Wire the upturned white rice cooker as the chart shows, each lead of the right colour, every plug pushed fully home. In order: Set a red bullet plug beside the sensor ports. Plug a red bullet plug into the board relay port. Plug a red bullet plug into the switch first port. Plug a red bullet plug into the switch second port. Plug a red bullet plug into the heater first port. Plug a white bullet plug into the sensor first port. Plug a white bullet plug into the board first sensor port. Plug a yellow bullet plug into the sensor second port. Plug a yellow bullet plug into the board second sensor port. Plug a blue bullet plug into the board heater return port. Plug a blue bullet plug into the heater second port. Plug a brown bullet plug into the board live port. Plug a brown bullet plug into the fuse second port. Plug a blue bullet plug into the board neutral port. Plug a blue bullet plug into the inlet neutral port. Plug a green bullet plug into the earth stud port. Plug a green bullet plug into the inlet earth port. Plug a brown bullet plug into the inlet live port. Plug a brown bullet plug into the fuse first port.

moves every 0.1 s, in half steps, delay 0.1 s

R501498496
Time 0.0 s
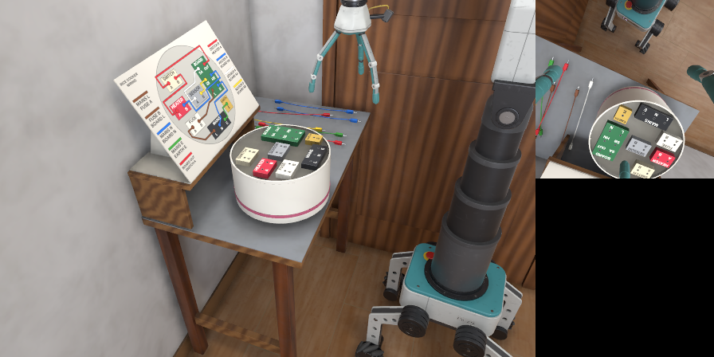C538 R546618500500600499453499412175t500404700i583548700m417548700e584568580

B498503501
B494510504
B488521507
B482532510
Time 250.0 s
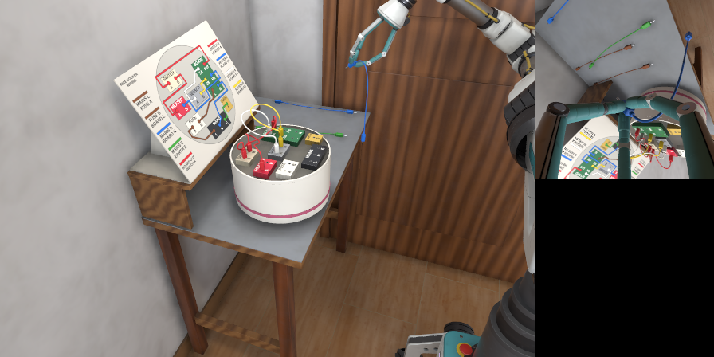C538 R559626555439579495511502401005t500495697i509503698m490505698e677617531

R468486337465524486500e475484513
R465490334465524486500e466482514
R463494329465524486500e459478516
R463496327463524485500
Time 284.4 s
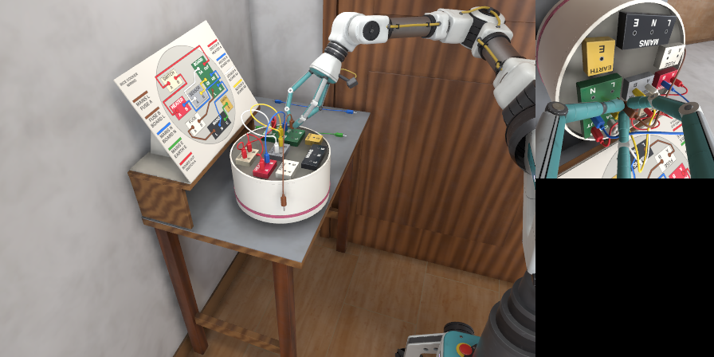C538 R511646503445573459443431455006t500493697i510505698m491504698e642601539

hold
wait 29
Rt500501500
hold
hold
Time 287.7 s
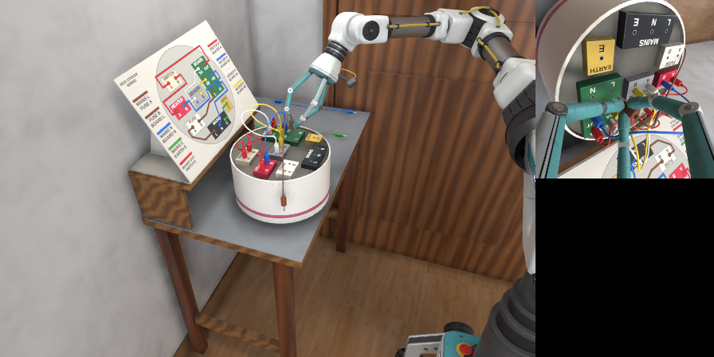C538 R511646503445573459443431455006t500493697i510505698m491504698e642601539

hold
hold
hold
hold
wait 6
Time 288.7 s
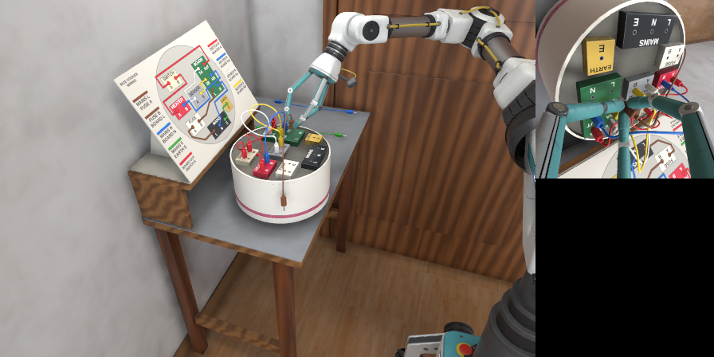C538 R511646503445573459443431455006t500493697i510505698m491504698e642601539

hold
hold
hold
hold
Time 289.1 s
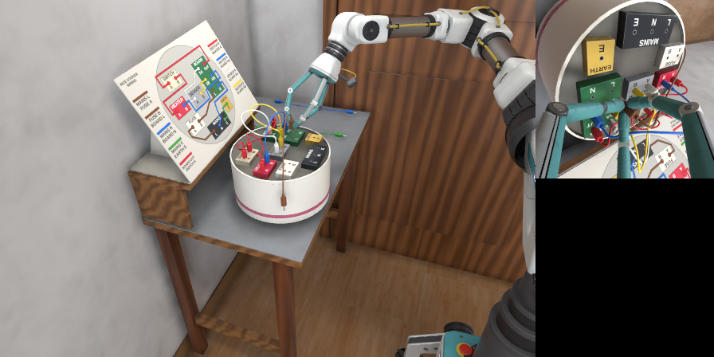C538 R511646503445573459443431455006t500493697i510505698m491504698e642601539

hold
hold
hold
hold
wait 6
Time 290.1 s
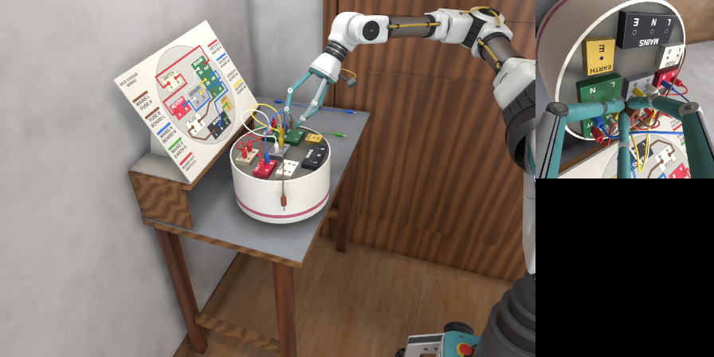C538 R511646503445573459443431455006t500493697i510505698m491504698e642601539

hold
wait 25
R501502498499500502500
R501506498497500501500
R501512498497500503500
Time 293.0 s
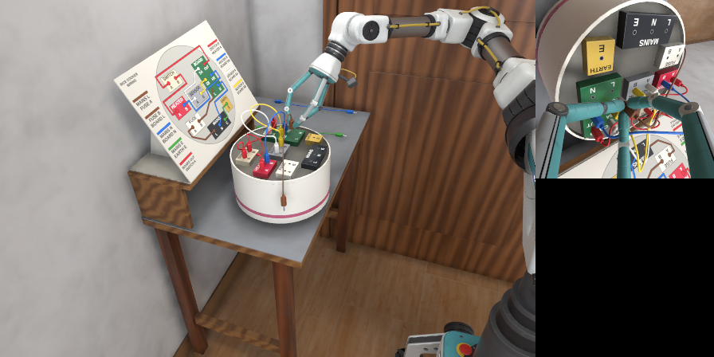C538 R510646503445573459443431455006t500493697i510505698m491504698e642601539

R501516498
R501518496497500501500
R501518496
R501516496t500508497i484492494m516492494
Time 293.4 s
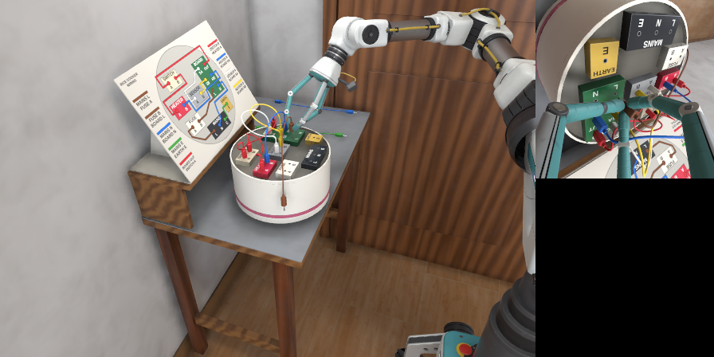C538 R510649503444571458444430456006t500493697i510505698m491504698e643602539

R501514496
R503512499
R501510498t500506498m517493494
R501512498
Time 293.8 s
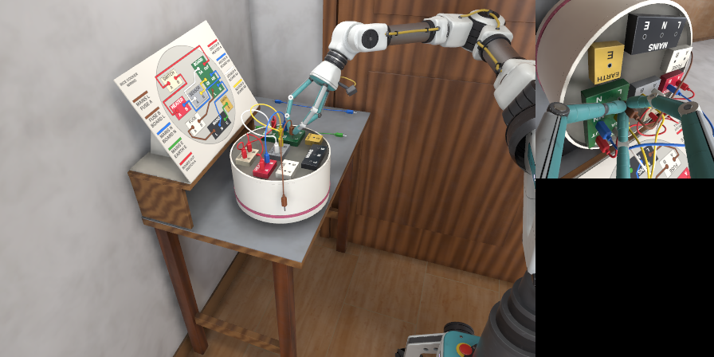C538 R510652503444571457444429457004t500495696i510504698m490503698e643603539

hold
R501508496
R499506496
hold
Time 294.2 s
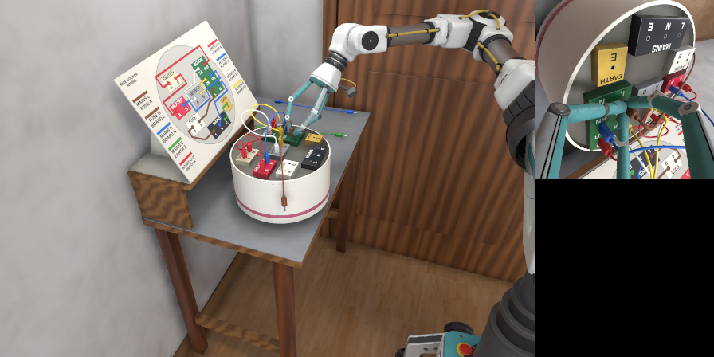C538 R510653503444571457444429457004t500496696i510504698m490503699e643603539

hold
hold
Rt500503499i491495497m509496497
R499506497t500501500i499500500m501500500
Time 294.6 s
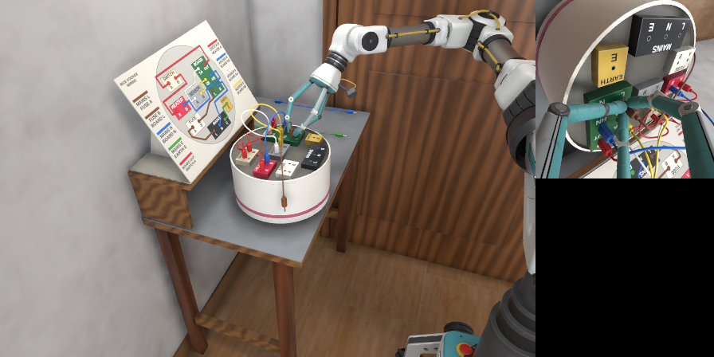C538 R510653503443571458444429457004t500496696i510504698m491503699e643603539

Rt500499500i501500500m499500500
R499502497t500498500i501501500m499501500
R497486495504500495500t500496501i501501500m498501500
R496468494510500489500t500496501i501501500m498502500
